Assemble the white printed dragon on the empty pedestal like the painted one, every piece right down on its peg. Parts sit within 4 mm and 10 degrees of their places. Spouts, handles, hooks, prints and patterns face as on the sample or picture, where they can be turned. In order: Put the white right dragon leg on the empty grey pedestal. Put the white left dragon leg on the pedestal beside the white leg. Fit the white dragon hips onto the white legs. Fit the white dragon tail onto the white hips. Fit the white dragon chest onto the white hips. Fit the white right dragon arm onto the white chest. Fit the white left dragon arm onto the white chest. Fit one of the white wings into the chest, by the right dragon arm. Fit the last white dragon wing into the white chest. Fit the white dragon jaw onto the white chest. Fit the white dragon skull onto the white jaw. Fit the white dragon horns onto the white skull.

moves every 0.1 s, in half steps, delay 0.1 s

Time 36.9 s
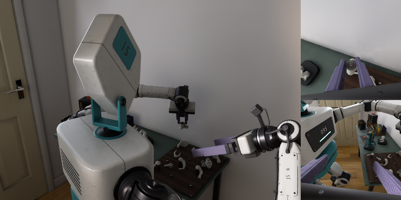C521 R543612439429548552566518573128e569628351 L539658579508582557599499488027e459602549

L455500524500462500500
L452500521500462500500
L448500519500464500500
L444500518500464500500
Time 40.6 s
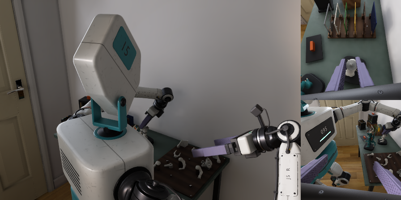C521 R543612439429548552566518573128e569628351 L484671592450582527547499588028e446603554

hold
L498500499502502501500
L498496499507506505500
L498494499509506505500
L501496498
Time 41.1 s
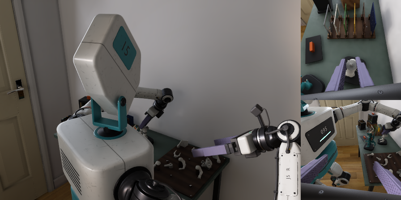C521 R543612439429548552566518573128e569628351 L484671592450581529548498588028e446603554

L501502498
L500508500499500502500
L499510502499498502500
L500512500500496500500
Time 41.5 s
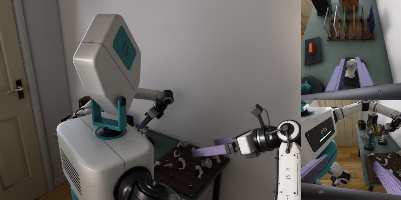C521 R543612439429548552566518573128e569628351 L483671592448579533550497587028e446603554

L498518499498496499500
L498522499
L498528499498498499500
L500532500
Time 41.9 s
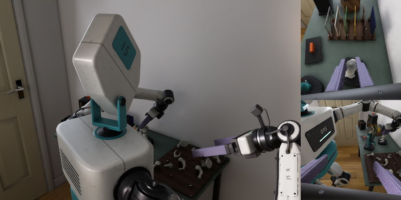C521 R543612439429548552566518573128e569628351 L483671592447579532548496588028e447604554

L501504503500500500500
L500502500496502499500
L499502502498500499500
L498502499
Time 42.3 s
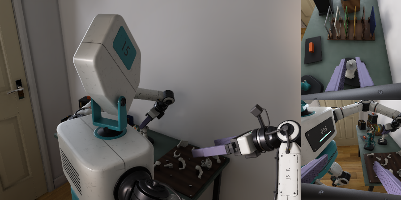C521 R543612439429548552566518573128e569628351 L484671592447579532547496588028e447604554

hold
hold
L498504499
L499510496508498503500
L502518494512498507500
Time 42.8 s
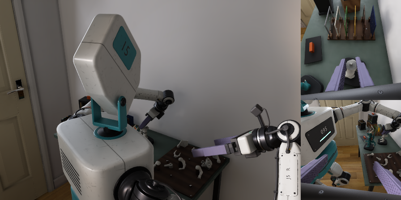C521 R543612439429548552566518573128e569628351 L483671592447579532547496588028e447604554

L505526498499500515500
L504522499485500518500
L501522498495502502500
L496522494507502486500
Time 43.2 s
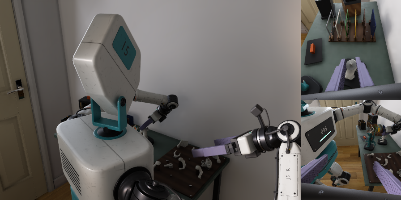C521 R543612439429548552566518573128e569628351 L484673592439572533546498589028e455606552

L497524497498502495500
L501524503483500511500
L500526500493500502500
L496526494507502486500
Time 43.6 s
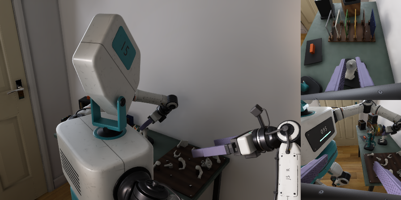C521 R543612439429548552566518573128e569628351 L484673591441573535547496588028e454606552

L497528497498502495500
L501528503483500511500
L500528500493500502500
L494530494505502485500
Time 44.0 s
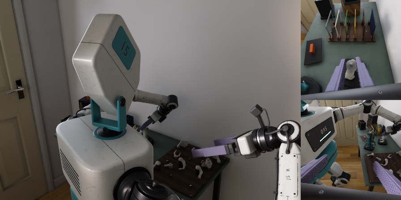C521 R543612439429548552566518573128e569628351 L484673592440572534547498588028e454606552

L497530497498502495500
L502532501483502511500
L498532499493502502500
L493532495505502487500
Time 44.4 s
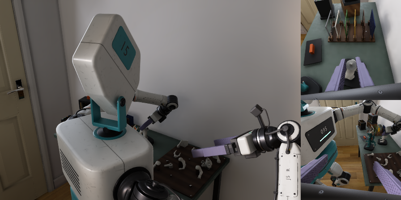C521 R543612439429548552566518573128e569628351 L484673592440572535548498588028e454606552

L496532499496500494500
L502530501481500510500
L498530499492502499500
L494530494505502485500e464494510
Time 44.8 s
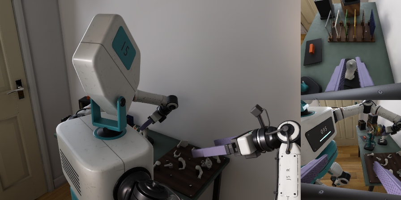C521 R543612439429548552566518573128e569628351 L484673592440572534548498588028e454606552

L495528496502500490500
L500524500490500503500
L499514502
L497506501496500501500
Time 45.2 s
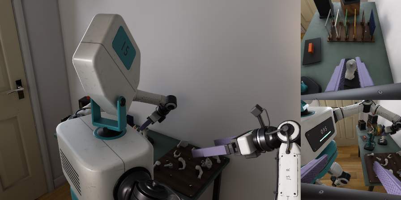C521 R543612439429548552566518573128e569628351 L484673591442573536548494588028e452605552

L496504499
hold
hold
hold
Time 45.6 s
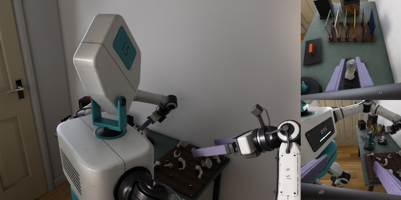C521 R543612439429548552566518573128e569628351 L484673591442573536548495588028e452605552

L498504499498500499515
hold
hold
hold
hold
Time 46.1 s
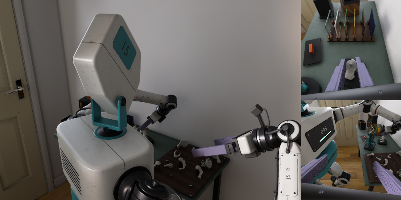C521 R543612439429548552566518573128e569628351 L484673591442573536548495587028e452605553

hold
L500492500
L500476500
L503464497500504500500
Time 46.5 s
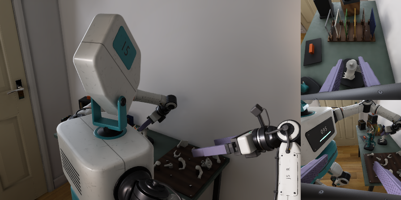C521 R543612439429548552566518573128e569628351 L484673591442573535548496588043e451604553

L513458494500514500500
L521462490500524500500
L526470486498532499500
L529480485498536499500
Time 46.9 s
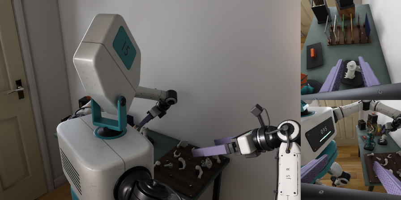C521 R543612439429548552566518573128e569628351 L486664590446574541557496582043e449600552

L530488483498536499500
L530492483498536499500
L528496482498536499500
L527498484498536499500
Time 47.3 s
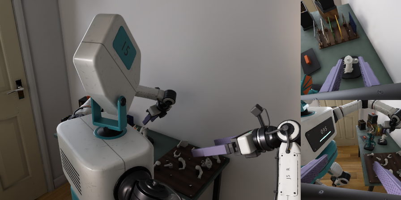C521 R543612439429548552566518573128e569628351 L493661586460574553577496563043e446597553

L528500482498536499500
L528500482498536499500e483490500
L528500482498536499500
L528500482498536499500
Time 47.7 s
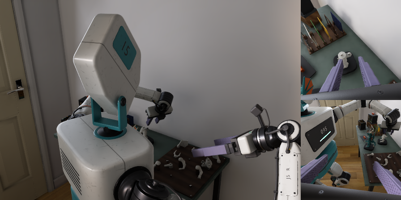C521 R543612439429548552566518573128e569628351 L499661582477575562592497539043e442596553

L528500482498536499500
L528500482498536499500
L527500480498536499500
L525500479497536501500
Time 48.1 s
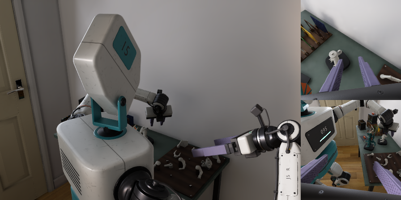C521 R543612439429548552566518573128e569628351 L504660579493576565599497515043e437595554

L524500481497536501500
L524502481498536499500
L523502478498536499500e472500500
L523500477497536501500
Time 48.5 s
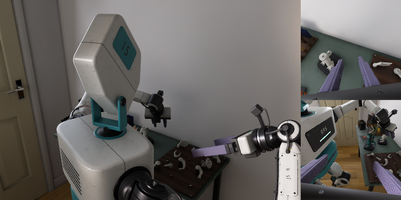C521 R543612439429548552566518573128e569628351 L510661574513577563599497484043e431596554

L523500478497536501500
L523500478498536499500
L521500478498536499500
L522500476497536501500
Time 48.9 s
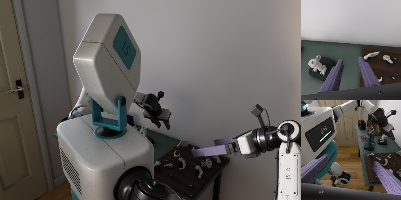C521 R543612439429548552566518573128e569628351 L515661569527578557592497460043e425597555

L520500475499538502500
L520500475500538500500
L518500475498536499500
L518500473497536501500e480502497
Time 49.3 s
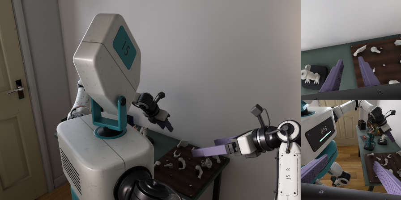C521 R543612439429548552566518573128e569628351 L519660564541578547577498436043e419600554

L518500475499536502500e484498496
L518500475499536502500
L516500474499536502500
L517500472500536500500
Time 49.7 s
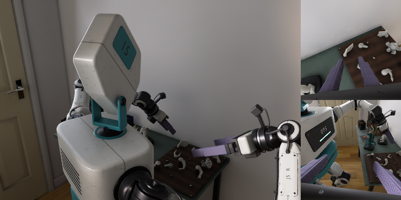C521 R543612439429548552566518573128e569628351 L524660557553579531553498415043e415600554

L515500471500538500500
L515502471499538502500
L515502471499536502500
L515502471500536500500
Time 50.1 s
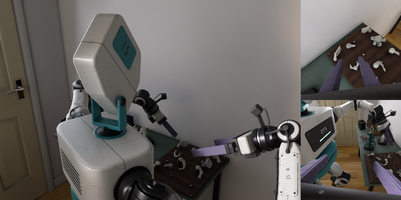C521 R543612439429548552566518573128e569628351 L527660551558580515527498404043e414602554

L513504471500538500500
L511508470499538502500
L514508469501536503500
L514508469502536501500e520496503
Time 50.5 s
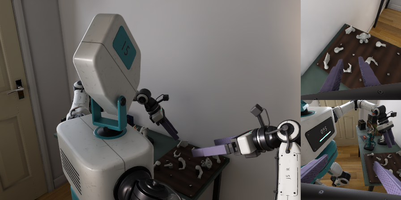C521 R543612439429548552566518573128e569628351 L530661544560580498499498400043e415603554

L512510468502538501500
L511512470500538500500
L512516468500536500500
L512522468502536501500
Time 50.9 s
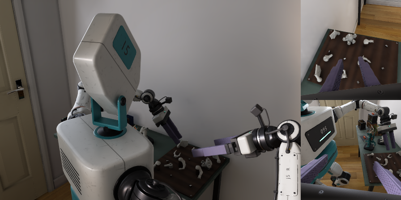C521 R543612439429548552566518573128e569628351 L533664537556581482471499404043e420603555

L512526468502536501500
L510534472502534501500
L508542477502528501500
L504544484500518500500
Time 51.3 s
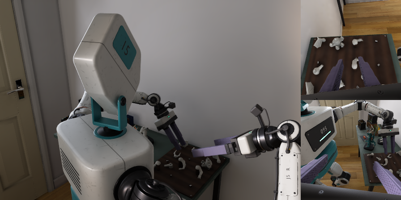C521 R543612439429548552566518573128e569628351 L535670530549581468446499416043e428605556

L501534492
L501520498
L500510500
hold
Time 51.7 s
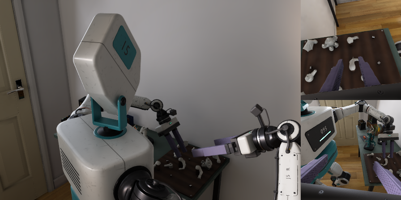C521 R543612439429548552566518573128e569628351 L536677528546581464440499420043e431609556

hold
hold
Re504508506 L497510501502500501500e497510501
L497522501
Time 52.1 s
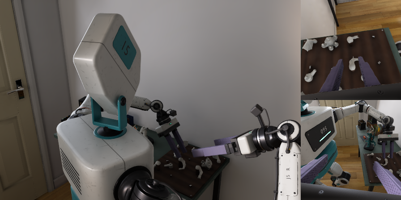C521 R543612439429548552566518573128e569628351 L536678528546581465440500420043e431609556

L498526499502500501500
L500526500
L500524500
L500516500
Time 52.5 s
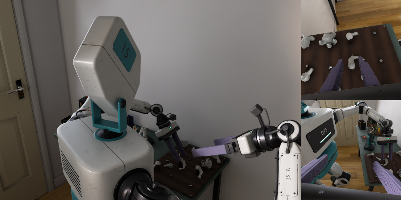C521 R543612439429548552566518573128e569629351 L535683528546582466440500420043e431611556

L500508500
L500502500
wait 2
L500500500500500500460
L500500500500500500460
L500500500500500500460
hold
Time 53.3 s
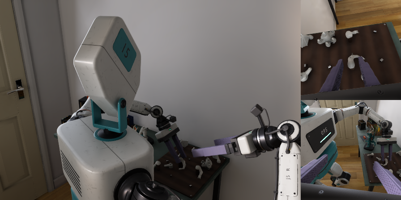C521 R543612439429548552566518573128e569629351 L535685528546582466440500420043e431612556

hold
L500500500500500500477
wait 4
L500496500
L500492500
L500488500
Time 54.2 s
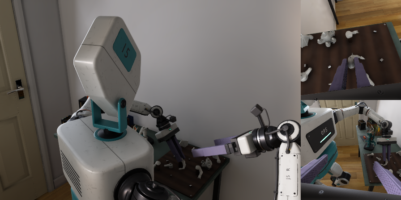C521 R543612439429548552566518573128e569629351 L535685528546582466440500420019e431612556

L500482500
L500478500
L500472500
L500468500
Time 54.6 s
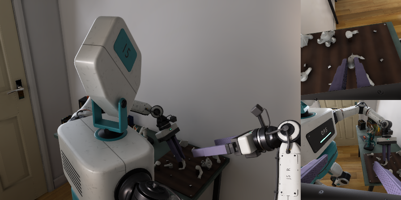C521 R544612439429548552566518573128e569629351 L535685528545582466440500420019e432612556

L500462500
L500458500
L498496499501500498500
hold
